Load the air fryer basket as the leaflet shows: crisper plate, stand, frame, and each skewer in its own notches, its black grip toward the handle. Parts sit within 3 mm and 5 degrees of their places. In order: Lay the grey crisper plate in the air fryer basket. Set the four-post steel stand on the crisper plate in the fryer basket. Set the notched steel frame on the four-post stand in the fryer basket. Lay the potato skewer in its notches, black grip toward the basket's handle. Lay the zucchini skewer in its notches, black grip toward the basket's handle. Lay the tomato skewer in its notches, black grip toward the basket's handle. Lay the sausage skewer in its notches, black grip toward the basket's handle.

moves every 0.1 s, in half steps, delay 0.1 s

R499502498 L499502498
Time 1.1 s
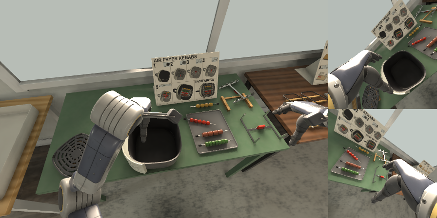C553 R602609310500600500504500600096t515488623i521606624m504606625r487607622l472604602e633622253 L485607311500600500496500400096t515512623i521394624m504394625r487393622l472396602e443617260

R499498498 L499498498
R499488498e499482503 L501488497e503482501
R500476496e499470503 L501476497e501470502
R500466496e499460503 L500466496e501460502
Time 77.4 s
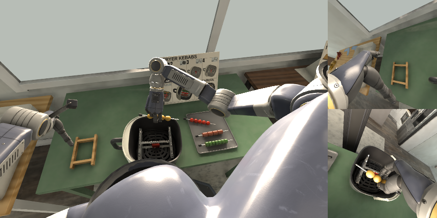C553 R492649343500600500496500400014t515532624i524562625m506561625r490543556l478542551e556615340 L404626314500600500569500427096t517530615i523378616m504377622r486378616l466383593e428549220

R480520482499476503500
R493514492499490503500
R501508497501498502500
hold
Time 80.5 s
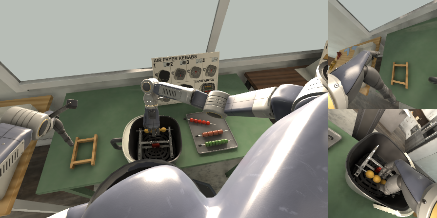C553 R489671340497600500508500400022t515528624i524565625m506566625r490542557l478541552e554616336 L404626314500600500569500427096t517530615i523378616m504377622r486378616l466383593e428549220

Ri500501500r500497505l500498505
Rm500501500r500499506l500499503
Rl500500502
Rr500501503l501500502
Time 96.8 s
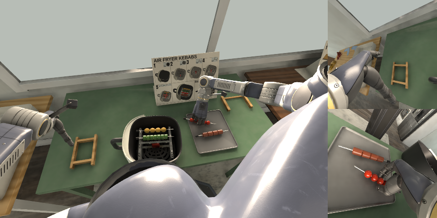C553 R555689365500600500477500403019t515526624i524561625m506561625r490540566l479539559e612612348 L404626314500600500569500427096t517531614i523378616m504377622r486378616l466383593e428549220

Rt500509498m500497499
R502492499i499495499r500500497l501500497
R501478497r500500497
R502442499i499494499l501501498
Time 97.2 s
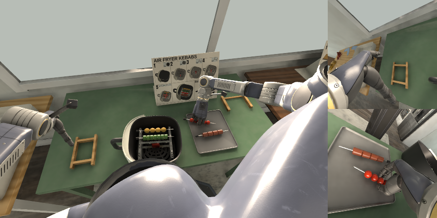C553 R555687365499600500478500403017t514528624i524560626m506561625r490540562l479539556e613612348 L404626314500600500569500427096t517531614i523378616m504377622r486378616l466383593e428549220

R502408499t502509498i499494498r500500497l500500498
R501388497t502510498m500496499l500500498e530462517
R500382496t502511498i499493498r500501497l500500498e524456523
R485388484500496500500l500501498e509462524
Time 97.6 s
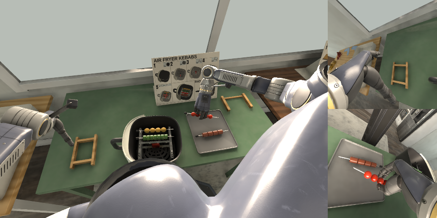C553 R554666365499600501477500403017t514528624i524560626m506561625r490540559l479540553e620605350 L404626314500600500569500427096t517531614i523378616m504377622r486378616l466383593e428549220

R463400471502494499500t502511497m499496498e489470528
R435434452502492499500r500501499l500501499e460482530
R412470435502490499500e437494530
R402492426503488501500e421500528
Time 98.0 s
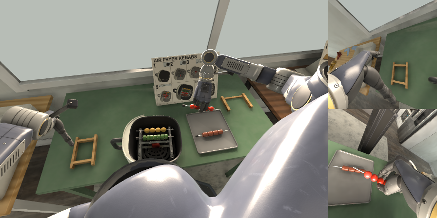C553 R544647357500600502483502402017t515528624i524560626m506561625r490541557l478541552e612601356 L404626314500600500569500427096t517531614i523378616m504377622r486378616l466383593e428549220

R401498424503486501500i498493497r499501499l500501499e411500525
R402500426503488501500e403498519
R402502428503488501500e396494513
R402502426503488501500e391490505
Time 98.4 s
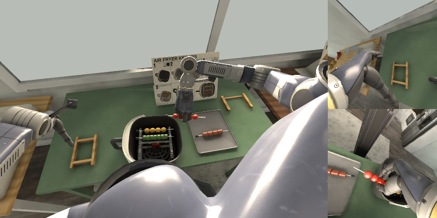C553 R521646341500600504492504400017t515528624i523560625m506561625r490542556l478542551e591601361 L404626314500600500569500427096t517531614i523378616m504377622r486378616l466383593e428549220

R402502426503488501500e388486497
R405504429503488503500e391484488
R413508434503488503500e398484478
R435516452503492501500e423490478
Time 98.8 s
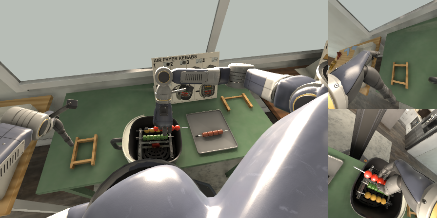C553 R496647324500600507503507400017t515528624i523560625m506561625r490542556l478542551e567598358 L404626314500600500569500427096t517531614i523378616m504377622r486378616l466383593e428549220

R461522470501494502500e452498481
R482520485
R496512495
R502506499
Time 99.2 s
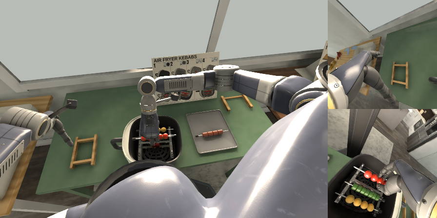C553 R490651320499600507506507400017t515528624i523560625m506561625r490542556l478542551e560598355 L404626314500600500569500427096t517531614i523378616m504377622r486378616l466383593e428549220

R502504499501500502500
R502502499
hold
R503502501
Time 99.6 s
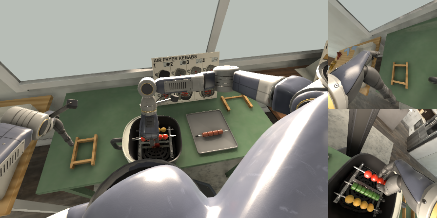C553 R490651320499600507506508400017t515528624i523560625m506561625r490542556l478542551e560599355 L404626314500600500569500427096t517531614i523378616m504377622r486378616l466383593e428549220

R504512499500504500500
R504526499500506500500
R504550499498506501500
R504570499499506503500
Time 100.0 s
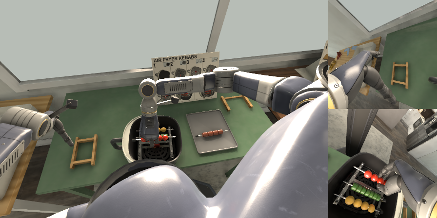C553 R490655320499600507503507400017t515528624i523560625m506561625r490542556l478542551e561602354 L404626314500600500569500427096t517531614i523378616m504377622r486378616l466383593e428549220

R503566497e500518489
R502550499
R502536499
R504526499
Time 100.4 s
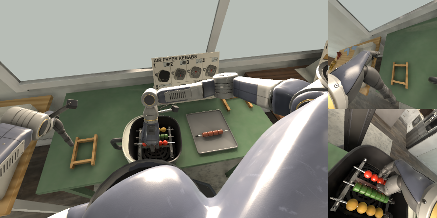C553 R490668319498600507501507400017t515528624i523560625m506561625r490542556l478542551e562606351 L404626314500600500569500427096t517531614i523378616m504377622r486378616l466383593e428549220

R502516499
R502510499i499492497m501497499r500501500
R502504499500502500500
hold
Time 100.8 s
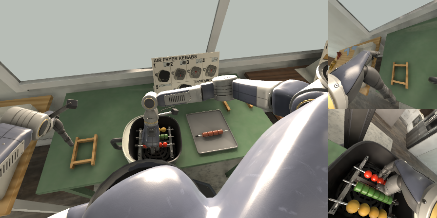C553 R490671319498600507501507400017t515528624i524560625m506561625r490543556l478542551e562607351 L404626314500600500569500427096t517531614i523378616m504377622r486378616l466383593e428549220

hold
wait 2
Rt500505499i499496499m500499500
Rt499500500i500499500m500499500
Rt500499500i500501500m500501500
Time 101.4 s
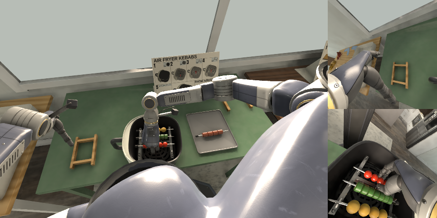C553 R490671319498600507500507400018t514528624i524560625m507561625r490543556l478542551e562607351 L404626314500600500569500427096t517531614i523378616m504377622r486378616l466383593e428549220

Rt500498500i500503500m500503500
Rt500498500
hold
Rt501500500i500504500m500503500r500499502l500499502
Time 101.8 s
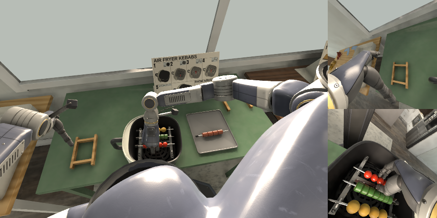C553 R490671319498600507500507400023t514525624i524563625m507564625r490543556l478542551e562607351 L404626314500600500569500427096t517531614i523378616m504377622r486378616l466383593e428549220

Rt501502500r500497504l500499503
Rr500498506l501498506
Rr500499505l501499503
Rr500500504
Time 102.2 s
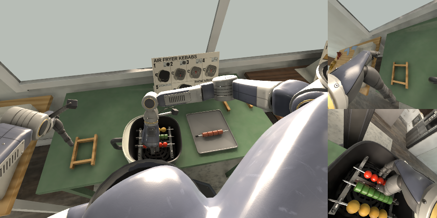C553 R490671319498600507500507400025t515526624i524566625m507567625r490540561l478540555e562607351 L404626314500600500569500427096t517531614i523378616m504377622r486378616l466383593e428549220

R504502499l500500502
hold
R502490499r500500501
R502470499
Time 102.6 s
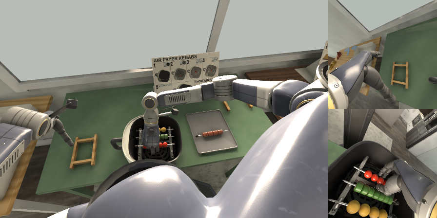C553 R490671319498600507500507400025t515527624i524567625m507567625r490540564l478540557e562607351 L404626314500600500569500427096t517531614i523378616m504377622r486378616l466383593e428549220

R504440500l501500501
R507408502r500500501e502462527
R529402508500498500500l500500501e519460533
R563420519499496498500e548474536
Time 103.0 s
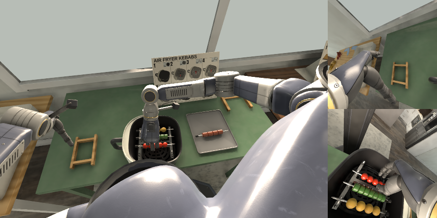C553 R491655320498600507501507400025t515527624i524567625m507567625r490540565l479540558e565600356 L404626314500600500569500427096t517531614i523378616m504377622r486378616l466383593e428549220

R590448530497494499500l500499501e576492531
R610478538497492499500e594504523
R617496539497492497500e602508511
R617502537497494497500e603508502
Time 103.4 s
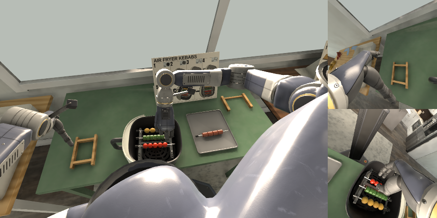C553 R512645327498600506505506400025t515527624i524567625m507567625r490540566l478539559e585601361 L404626314500600500569500427096t517531614i523378616m504377622r486378616l466383593e428549220

R617504537497492497500e605504495
R617506539497492497500e605502489
R617514537497492497500e603482489
R614530536497492497500e599470486
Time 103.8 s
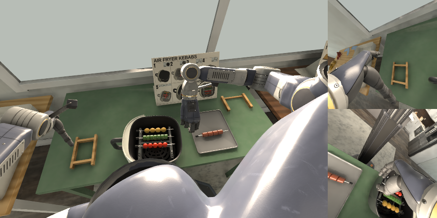C553 R537645335499600503511504401025t515527624i524567625m507567625r490540566l478539559e609601358 L404627314500600500569500427096t517531614i523378616m504377622r486378616l466383593e428549220

R608548537497492497500e587482476
R598566534497492499500e573498466
R585578528497492499500e555506464
R572586522497494497500e536510470
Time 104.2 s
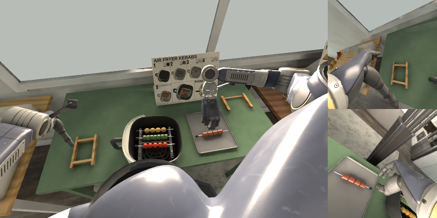C553 R562659343499600501517501402025t515527624i524567625m507567625r490540566l478539559e626600350 L404626314500600500569500427096t517531614i523378616m504377622r486378616l466383593e428549220

R553582516499496498500e520510480
R531566510
R515544505500498500500
R504524500
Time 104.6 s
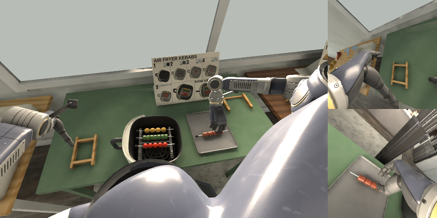C553 R570673345500600500519500402025t515527624i524567625m507567625r490540566l478539559e629603346 L404626314500600500569500427096t517531614i523378616m504377622r486378616l466383593e428549220

R502510499
R502504499
hold
hold
R502512499t500495500i500506500m500506500
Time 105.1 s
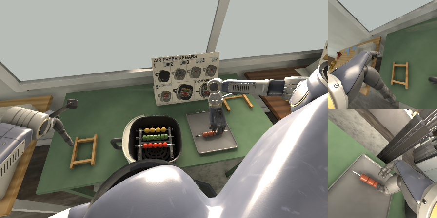C553 R570675345500600500520500402025t515527624i524567625m507567625r490540566l478539559e629603346 L404626314500600500569500427096t517531614i523378616m504377622r486378616l466383593e428549220

R502524499
R501536497
R499544498501500497500t500498500
R502544499
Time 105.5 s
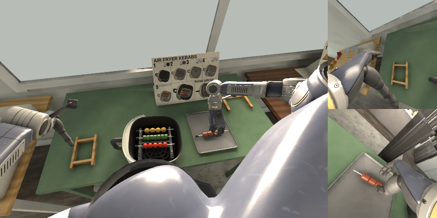C553 R570682345501600500520500402035t515522624i524572625m507573625r490540566l478539559e626606346 L404626314500600500569500427096t517531614i523378616m504377622r486378616l466383593e428549220

R502538499500500500500
R502528499
R502518499
R501512497
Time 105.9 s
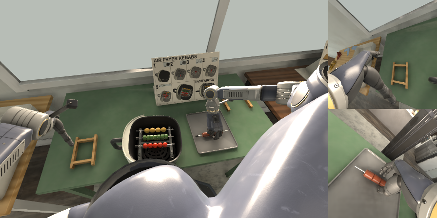C553 R570688345501600500520500402036t515522624i524572625m507573625r490540566l478539559e624608345 L404626314500600500569500427096t517531614i523378616m504377622r486378616l466383593e428549220

hold
hold
R500502500
hold
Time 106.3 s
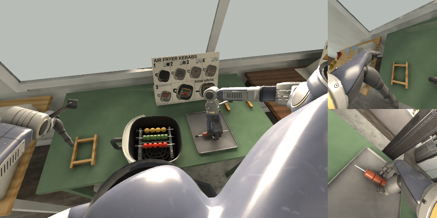C553 R570689345501600500520500402036t515522624i524572625m507573625r490540566l478539559e624609345 L404626314500600500569500427096t517531614i523378616m504377622r486378616l466383593e428549220

R502502499
Rt500504500i500495500m500496500
Rt500505500m500495500
Rt500505500i500494500m500495500
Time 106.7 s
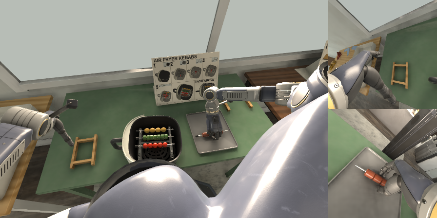C553 R570689345501600500520500402029t515524624i524569626m507569625r490540566l478539559e624609345 L404626314500600500569500427096t517531614i523378616m504377622r486378616l466383593e428549220

Rt500504500i500494500m500495500
Rt500504500i500494500m500495500
Rt500504500i500494500m500495500
Rt500499500i499500500m500494500
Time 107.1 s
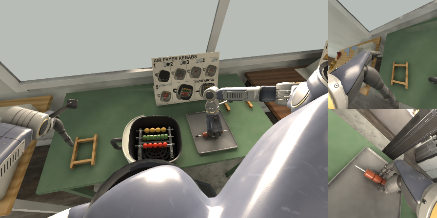C553 R570689345501600500520500402021t515527625i524563626m507564626r490540566l478539559e624609345 L404626314500600500569500427096t517531614i523378616m504377622r486378616l466383593e428549220

Rt500504499i499497499m499498499
Rt501510497i499495498m499498498r500500498l501501498
Rt501514496i499494498m499497498r500500497
Rm500496498r500500497l501501497
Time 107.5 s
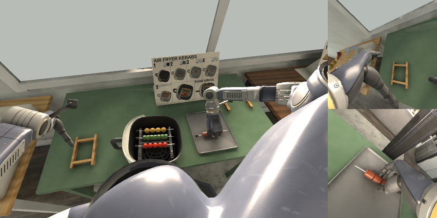C553 R570689345501600500520500402019t515528624i524563626m506563625r490540564l479540558e624609345 L404626314500600500569500427096t517531614i523378616m504377622r486378616l466383593e428549220

R501500497t501512497i499493498m500495498r500500497
R501492497r500500497l500500498
R502478499r500500497l500500498
R497442499e515472511
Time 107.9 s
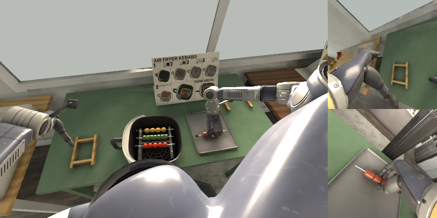C553 R570686345501600500520500402019t515529624i524563626m506563625r490540560l479540555e625608345 L404626314500600500569500427096t517531614i523378616m504377622r486378616l466383593e428549220

R492408495500502500500r500501497l500501498e519462516
R484390491e515462518
R473384485498504501500r500501498l500501498e504466522
R457390478498504501500e486452542
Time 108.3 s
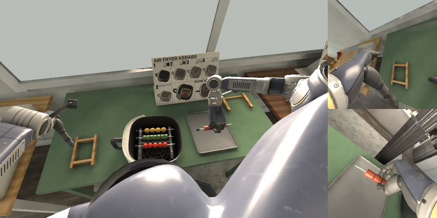C553 R566663344500600500518500402019t515529624i524563626m506563625r490541558l478541553e628600348 L404626314500600500569500427096t517531614i523378616m504377622r486378616l466383593e428549220

R439406469497504499500r500501498l500501498e462452553
R416436459497506499500e433478549
R398466451497506499500e410502540
R390488445e395514533
